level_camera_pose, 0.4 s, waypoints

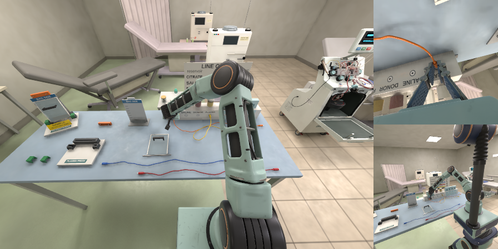R -94 607 672, -1 74 67, -100 -1 -1, 11. Base. Camera 675, 0 71 70, 100 0 0
R476652418499574567400499499011 B500500500

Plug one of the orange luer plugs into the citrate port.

R477651421498574567400499498001
